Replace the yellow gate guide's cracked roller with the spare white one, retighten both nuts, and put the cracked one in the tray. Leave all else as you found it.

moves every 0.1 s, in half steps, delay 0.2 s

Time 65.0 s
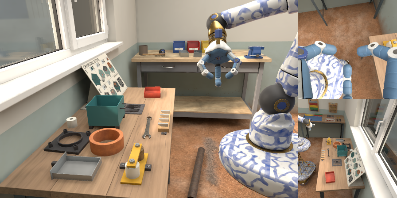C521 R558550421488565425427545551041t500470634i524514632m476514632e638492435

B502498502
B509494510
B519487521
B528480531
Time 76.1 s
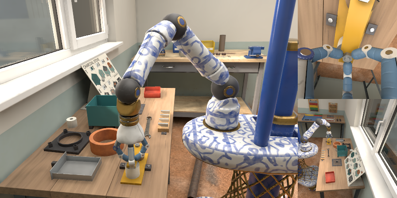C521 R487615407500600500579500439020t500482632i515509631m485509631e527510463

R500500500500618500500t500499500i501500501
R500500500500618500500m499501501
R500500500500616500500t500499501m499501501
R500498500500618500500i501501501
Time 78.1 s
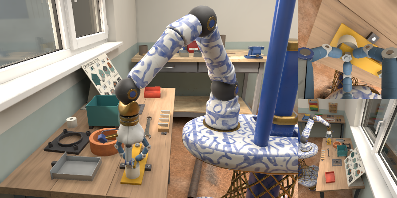C521 R487615407501600500518500598024t500480633i517510632m483510633e545506440

R500500500
Rt500503500i498499500m502499500
Rt500505500i496497500m504498500
Rt500505500
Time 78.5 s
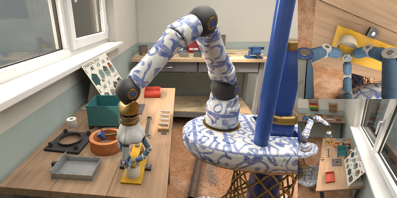C521 R487614407500600500529500596024t500480633i517510633m483510633e545506440

R500500500500502500500t500504500i496497500m504497500
R500500500500494500500t500499500i496498500m504497500
R499500502500452500500i499500500m502499500
R499500502502408501500t500502498i497499498m502499498
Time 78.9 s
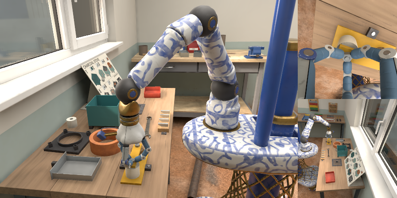C521 R487614407500600500530500595015t500485633i514508633m486508633e545506440

R500500500500386500500t500506497i495497496m505499496
R500500500500382500500t500507496i494495495m507498495
R500500500500382500500m507497495
R500498500500382500500
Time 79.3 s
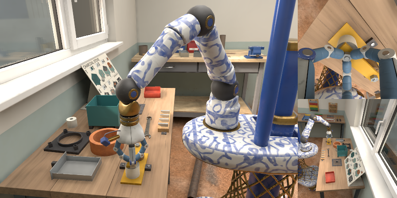C521 R487615407500600500475500597014t500484632i512508633m487507633e543505443

R500498500501382498500m506497496
R500498500501382498500
R500498500500382500500
R500498500500382500500
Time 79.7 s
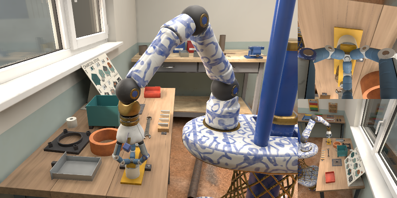C521 R487615407500600501410500543013t500485632i512507632m488507632e540505447

R499498502500380500500
R499500502500380500500
R501500502500382500500
R502498501501382498500
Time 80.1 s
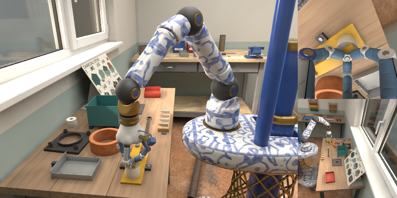C521 R487615407500600501409500458013t500485632i512507632m488507632e536506452

R500498500501382498500
R499500502500382500500
R499498502500382500500
R499498502500382500500
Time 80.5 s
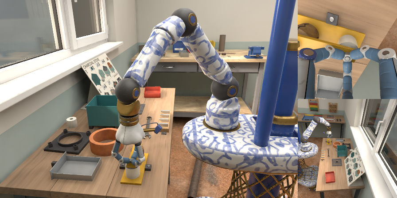C521 R487614407501600501474501403013t500486632i512507632m488507632e532507457

R500500500500382500500t500504498i494494495m506496496
R502500501500382500500
R499500502500380500500
R499498502500382500500
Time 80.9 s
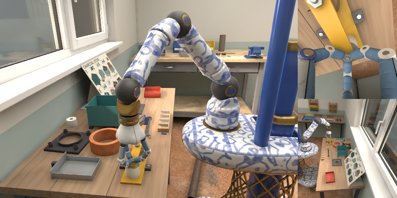C521 R487614407500600501566500425013t500486632i512507632m488507632e527510464

R499500502500382500500
R499500502500390500500
R499500502500430500500
R500500500500474500500
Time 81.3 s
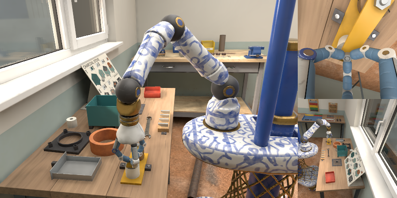C521 R487614407500600501600500492013t500486632i512507632m488507632e523512468

hold
hold
Rt500503498i496496497m505497497
Rt500501499i498499499m502499499
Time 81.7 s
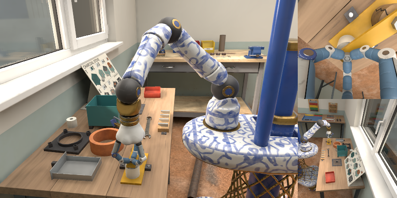C521 R487614407500600501597500523013t500486632i512507632m488507632e521514470

Rt500499500i501500500m499500500
R499500502500508500500t500499500i501501500m499501500
R499500502500548500500t500498500i502501500m498501500e506496495
R500500500500592500500t500497500i502501500m498501500
R500500500498614499500t500497500i503501500m497501500
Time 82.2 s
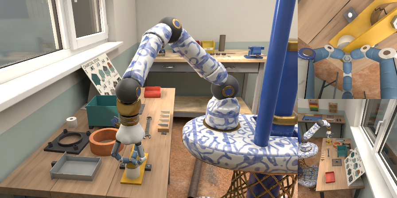C521 R487614407500600501600500509016t500484632i514508632m486508632e522513469

R500498500498618499500m498501499
R500498500500618500500
R500498500500618500500
R501500498500618500500i501501500m500500501
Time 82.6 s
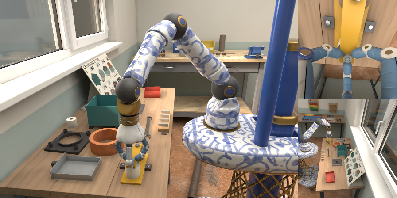C521 R487614407500600500579500439022t500481632i516509632m484509632e525511466

R500500500500618500500t500499500
R500500500500618500500m500500501
R502498501500618500500
R500498500500618500500
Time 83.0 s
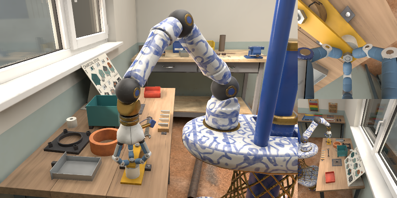C521 R487614407500600500493500400023t500480632i517510632m483510633e531507458

R500500500500618500500
R500500500500618500500
R500500500500618500500
R500498500500618500500
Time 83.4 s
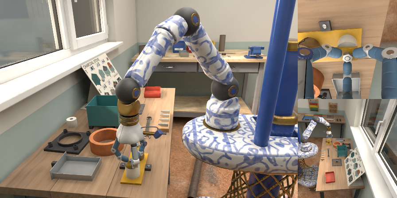C521 R487614407500600501426501433023t500480632i517510632m483510633e534506454

R500498500500618500500
R499500502499618502500
R500500500499618502500
R502500501500618500500
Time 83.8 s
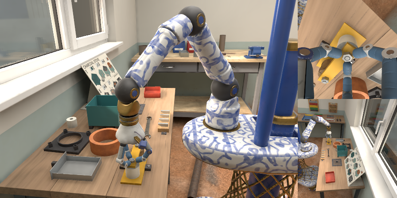C521 R487614407501600501401501514023t500480632i517510632m483510633e538506450

R500500500500618500500
R500500500500618500500
R500498500499618502500
R500498500499616502500
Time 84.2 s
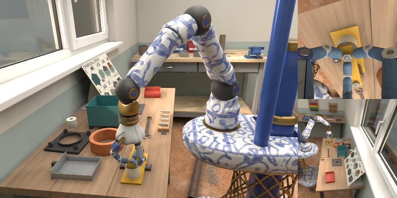C521 R487614407501600500447500585023t500480632i517510632m483510633e541505445

R500500500500610500500
R502500501500570500500
R502500501500526500500
hold
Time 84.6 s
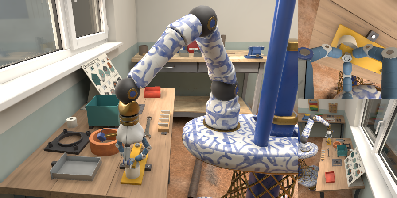C521 R487614407501600500525500597023t500480632i517510632m483510633e545506440

hold
R500500500500504500500t500503500i498499500m503499500
R500498500500508500500t500505500i496498500m504497500
R500498500500510500500m504497500
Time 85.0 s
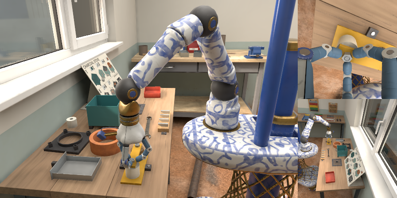C521 R487614407500600500531500595023t500481632i517510632m484510633e545506440

R500500500500502500500t500504500i496498500m504497500
R500500500500458500500t500499500i496498500m502499500
R500500500500410500500t500499500i500500501
R499500502500386500500t500501498i498498498m504498497
